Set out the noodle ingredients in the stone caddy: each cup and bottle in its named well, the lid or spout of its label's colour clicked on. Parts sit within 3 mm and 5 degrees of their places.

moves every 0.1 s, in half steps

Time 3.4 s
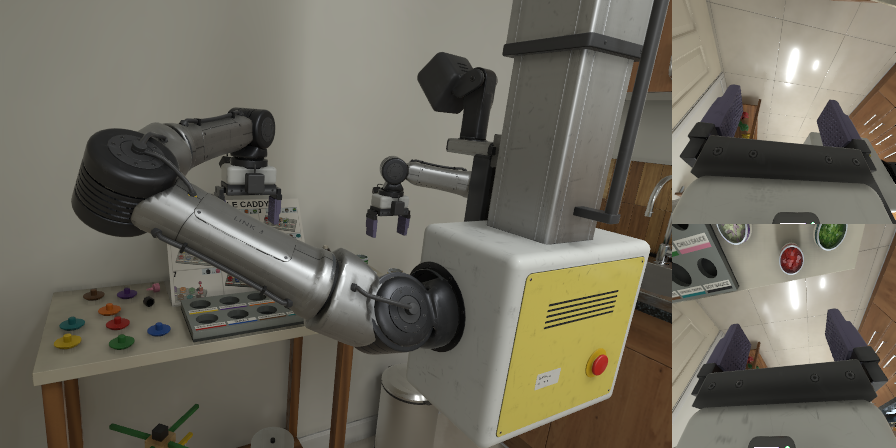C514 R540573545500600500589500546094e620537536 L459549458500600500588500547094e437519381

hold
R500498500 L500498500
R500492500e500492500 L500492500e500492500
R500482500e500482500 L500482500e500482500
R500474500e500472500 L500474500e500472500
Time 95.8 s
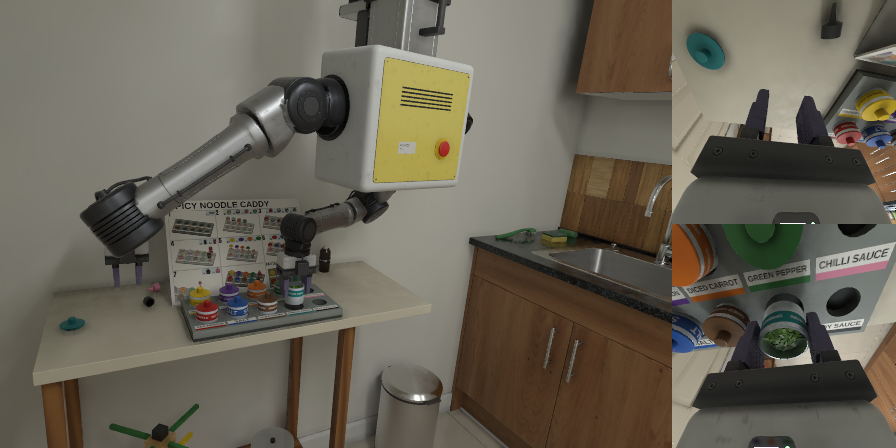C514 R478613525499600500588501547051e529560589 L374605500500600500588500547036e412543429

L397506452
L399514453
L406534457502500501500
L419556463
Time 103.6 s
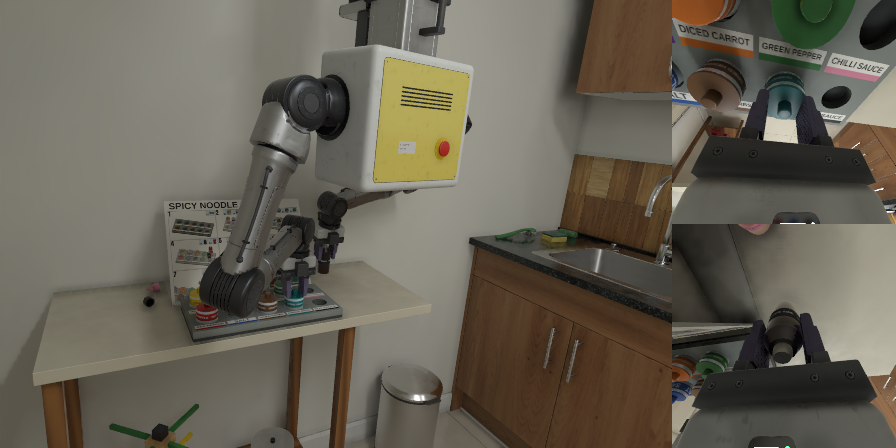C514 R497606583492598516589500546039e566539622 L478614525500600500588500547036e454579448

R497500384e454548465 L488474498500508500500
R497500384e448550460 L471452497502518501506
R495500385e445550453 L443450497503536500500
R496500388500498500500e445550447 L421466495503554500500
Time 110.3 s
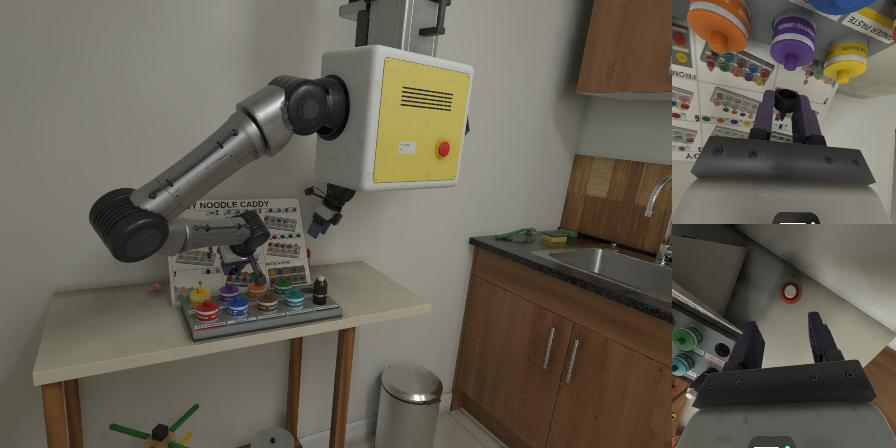C514 R488592604460590516538500592056e572517632 L434599527462575553419500441025e414549432

R459548534502486507500e471518494 L614494518532508521500
R478536511502492504500 L614494515532508521500
L614494515532508521500
R498502499 L615494517532508521500
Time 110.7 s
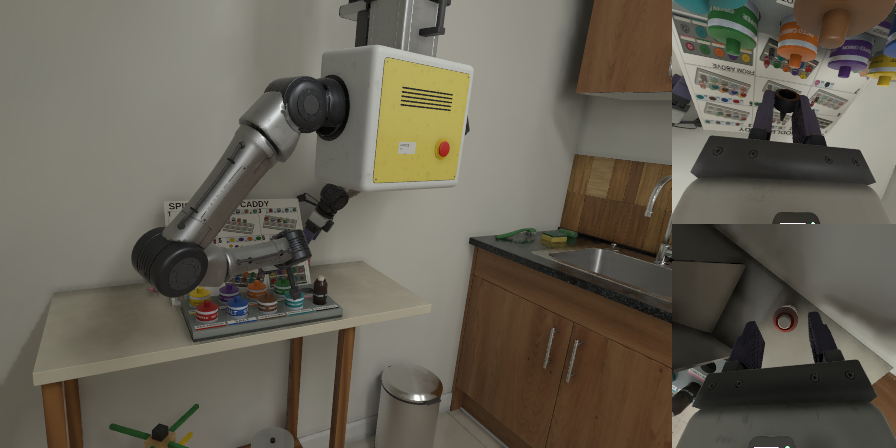C514 R480599610455588514529500596056e568519631 L461598531455553572416500446025e432564433

L615492517530508520500
L615492517532508518500
L611492516532508518500
L600494514529508516500
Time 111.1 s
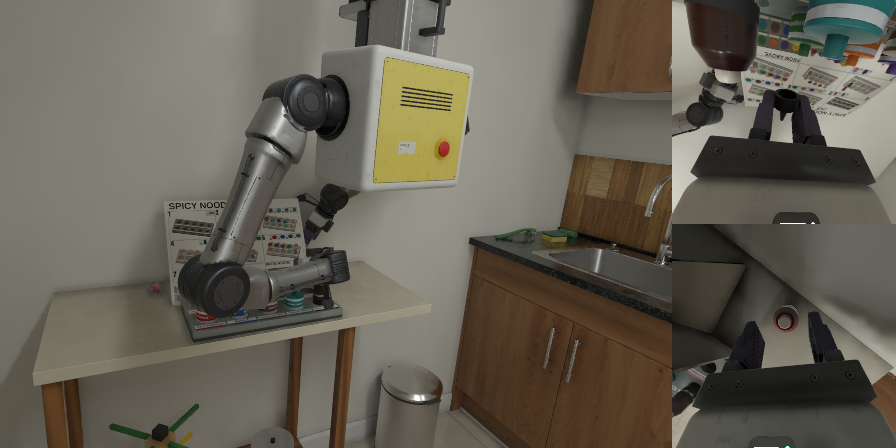C514 R480599610455588514529500596056e568519631 L482597534453532582413500450025e450574436

L578496509524506512500
L542496506513504506500
L514498501
hold
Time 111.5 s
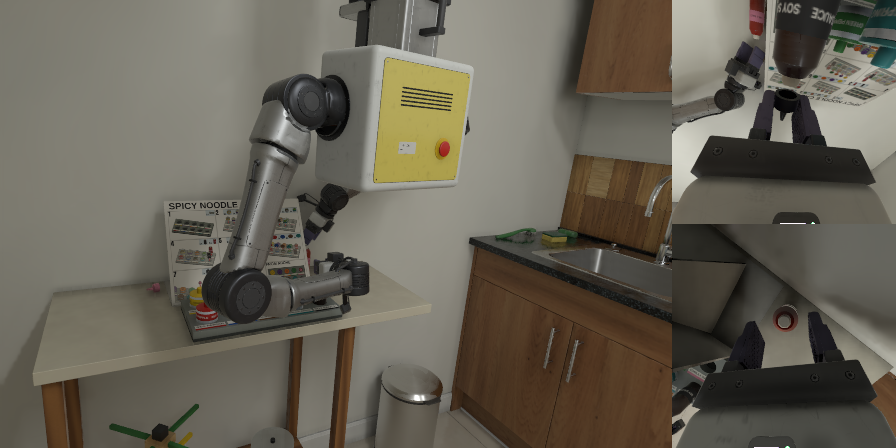C514 R481599610455588514529500596056e568519631 L495596536454517587411501453025e458577439

hold
hold
hold
R500506500 L497506503500500503500
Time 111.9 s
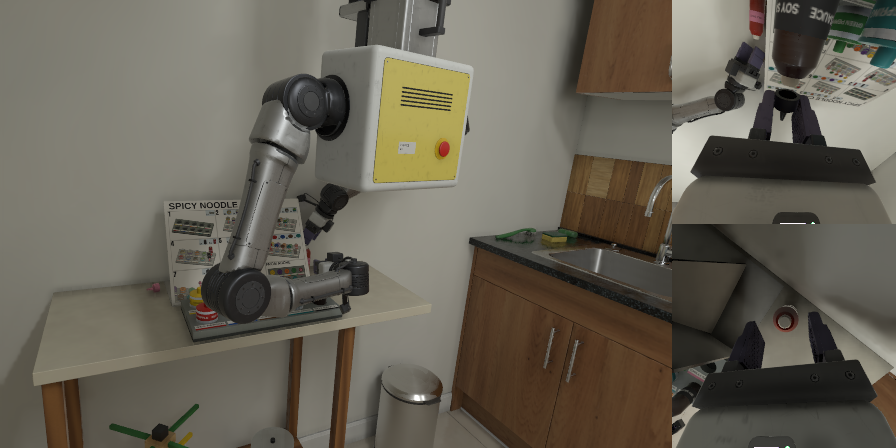C514 R480599610455588514529500596056e568519631 L495596536454517587411501454025e458577439

R500514500498500499500 L497512503
R500524500 L497514503
R500530500 L499512502
R500532500 L500510500
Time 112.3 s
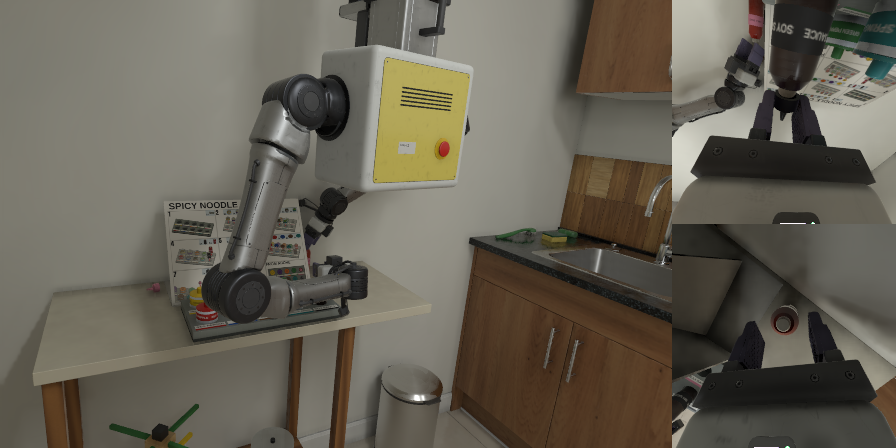C514 R481605610455588513529500596056e567522630 L495598536454517587411500454025e458577440

R500532500 L500510500
R500534500 L500508500
R500534500
R500532500
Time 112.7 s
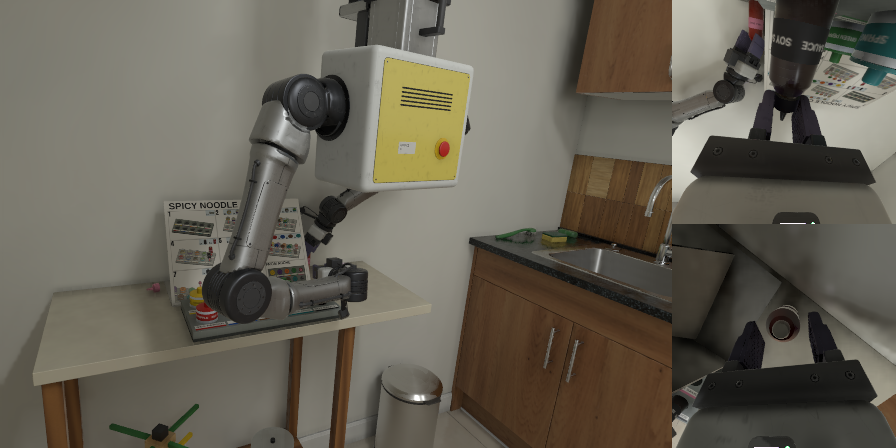C514 R481612610455588513529500596056e566526628 L495600536454517587411500454025e458577440

R500530500500500500481e492514494
R500526500e491510495
R500520500
hold
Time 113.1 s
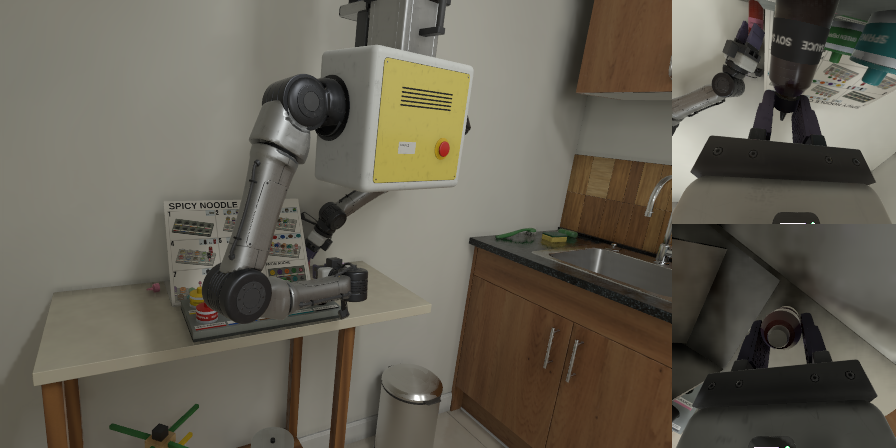C514 R480616610455588513529501596039e565529627 L495600536454517587411500454025e458577440

hold
hold
R500502500500500500496
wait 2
L501508498498500499500
L501516498
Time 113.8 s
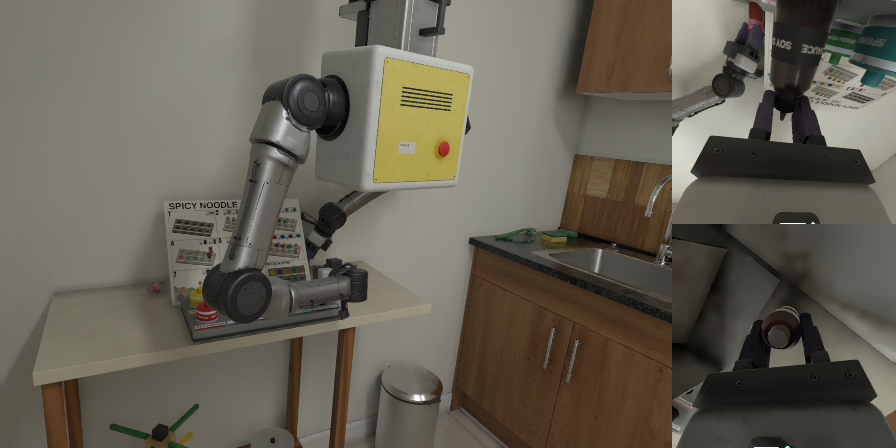C514 R480616610455588513529500596039e565529627 L495600536454517587411500454025e458577440

L501522498
L500528497e496502507
L498528499
L500524497
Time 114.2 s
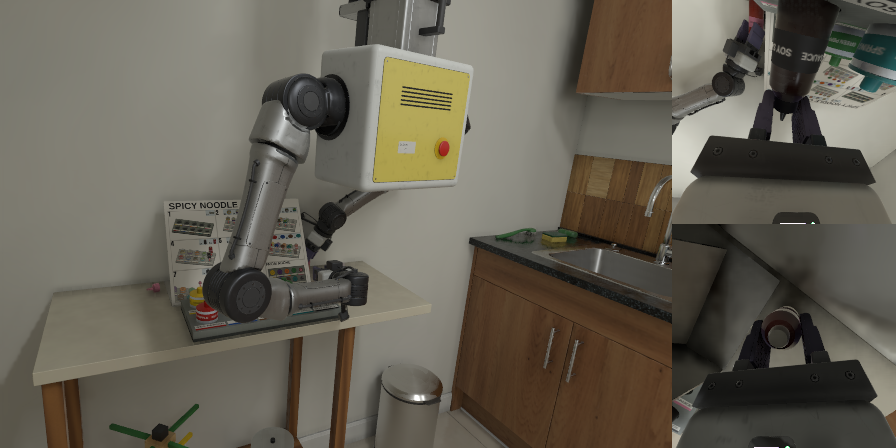C514 R480616610455588513529500596039e565529627 L495601536454514588411500453025e458577441

L500512497
L500498497
L500486497
L500476497
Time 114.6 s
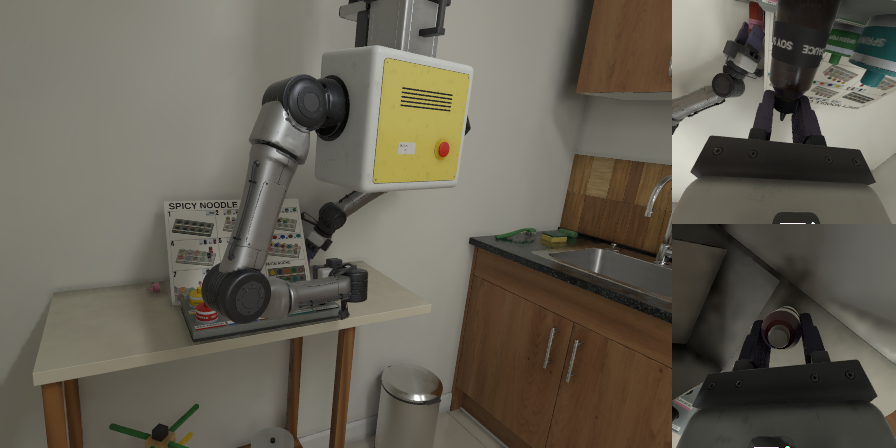C514 R480616610455588513529500596039e565529627 L495599536454517587411500454025e458578440

L501482498
L500492500
hold
hold
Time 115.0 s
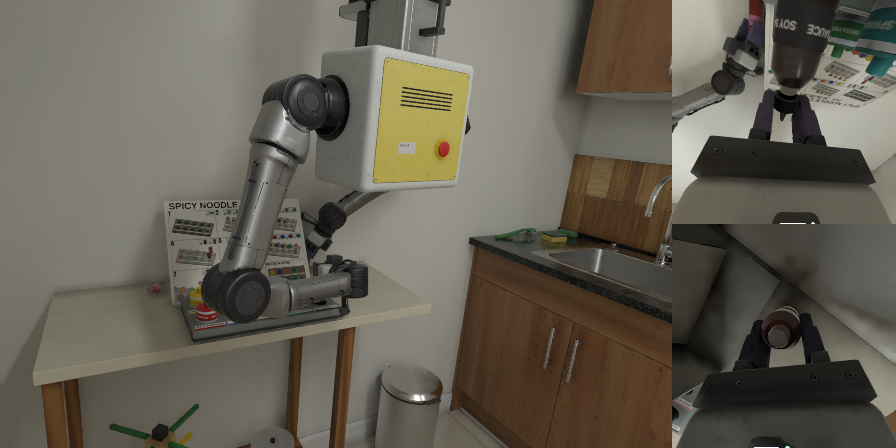C514 R480616610455588513529500596039e565529627 L495598536454518587411500454025e458577440

L500494500
L502488501
L502490501
hold
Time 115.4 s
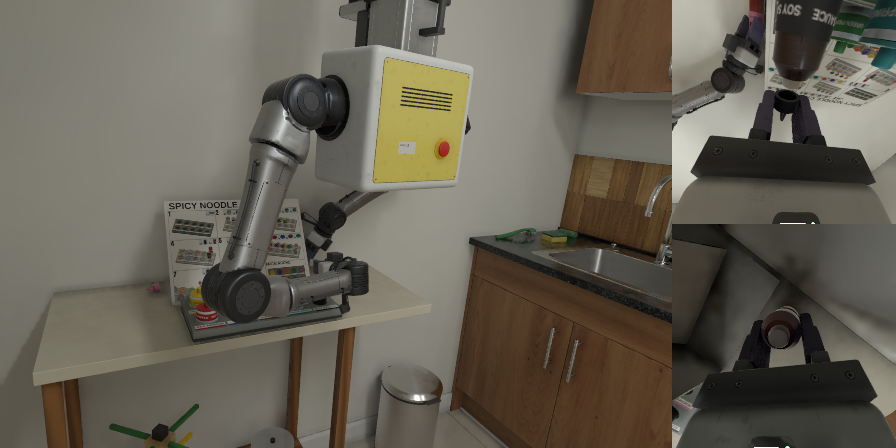C514 R480616610455588513529500596039e565529627 L495596536454518587411500454025e458577440

hold
L500506497
L499510494501500498500
L499512494
L500512497
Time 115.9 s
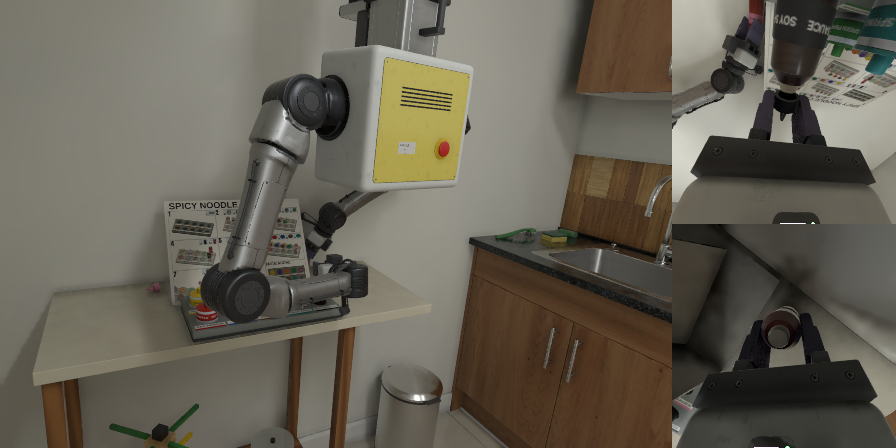C514 R480616610455588513529500596039e565529627 L495597535455517587411501454025e457577439

L500512500
L502510501
hold
L501502498
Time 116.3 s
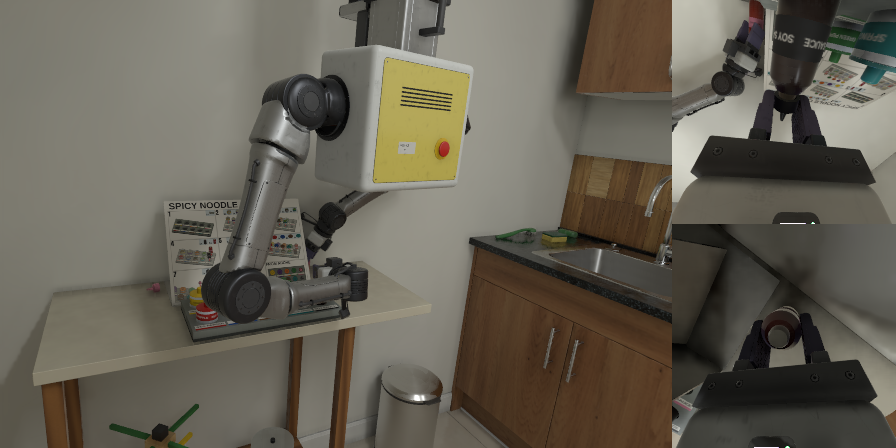C514 R480616610455588513529500596039e565529627 L495599536454517587411501454025e458577440

hold
hold
L500510500499500502500
L500520500
L500528500
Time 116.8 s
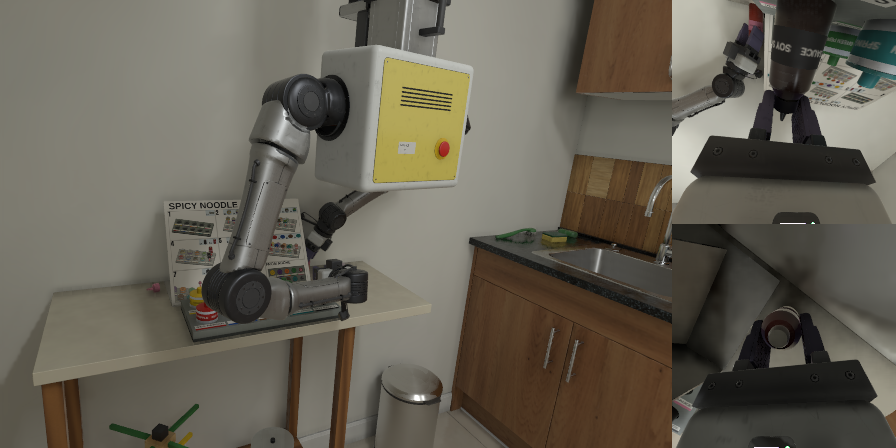C514 R480616610455588513529500596039e565529627 L495601536454517587411500454025e458577440

L500536497
L500536497
L500534497
R503500500 L503500500500500500500
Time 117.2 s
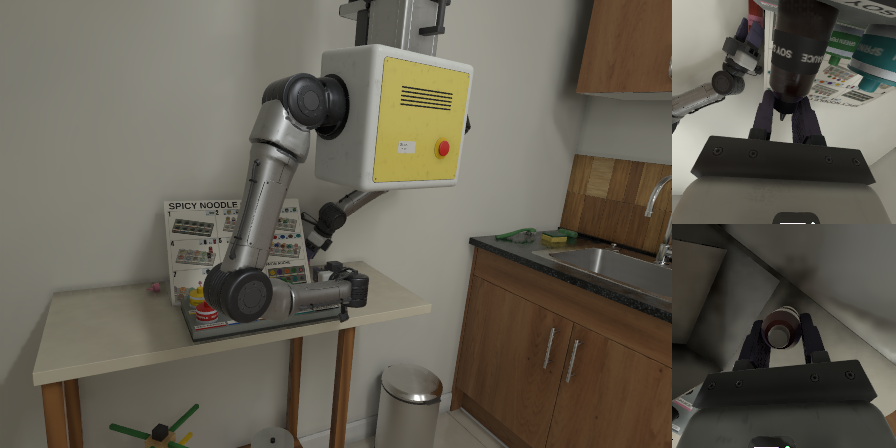C514 R480616610455588513529500596039e565529627 L495601536454513588412500453025e458577440

hold
hold
hold
R500500500
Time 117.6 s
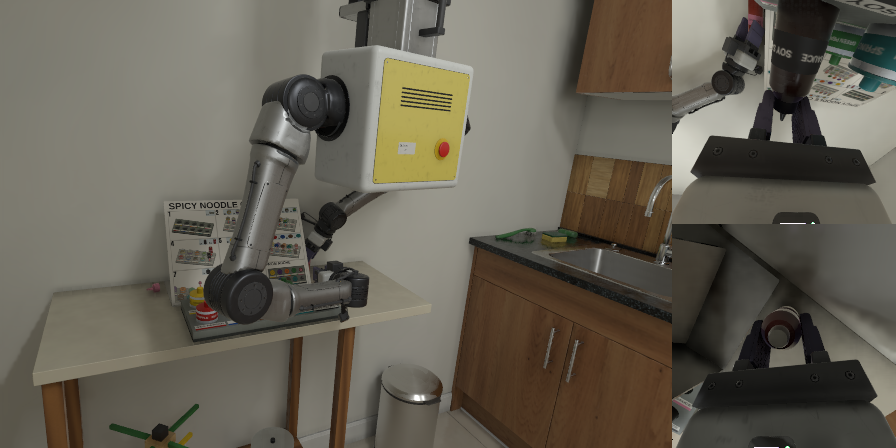C514 R481616610455588513529500596039e565529627 L495601536454513588412500453025e459578440

L500500500498500499500
L498498499493502496500
L500494497491502495500
L500486497
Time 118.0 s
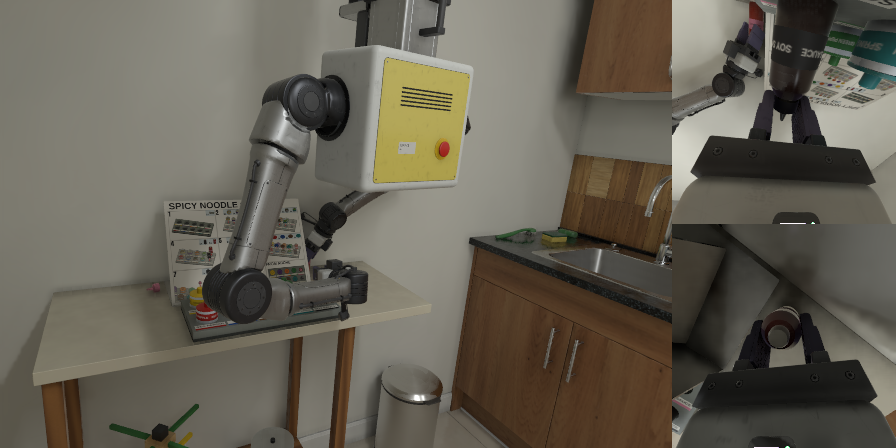C514 R481616610455588513529500596039e565529627 L495600536455517588411500454025e458577439

L498482499498500499500
hold
L500496500
hold
